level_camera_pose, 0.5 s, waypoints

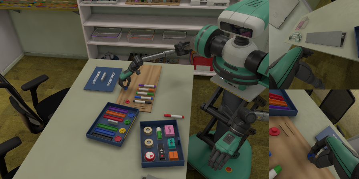R -137 1163 1475, -1 100 0, -99 -1 -15, 6, tips 15 37 124, 24 56 125, 7 60 125, -10 40 65, -21 39 59. L 307 951 685, -1 100 0, 79 1 62, 96, tips 15 12 123, 21 -106 124, 4 -106 125, -13 -107 122, -28 -104 102. Base. Camera 1196, -4 63 78, 100 6 0
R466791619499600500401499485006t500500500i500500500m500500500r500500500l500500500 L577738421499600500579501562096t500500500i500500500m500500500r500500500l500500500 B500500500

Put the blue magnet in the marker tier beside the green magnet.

R466788618499600500401499485000t501510497i499495498m499494497r500500495l501500496
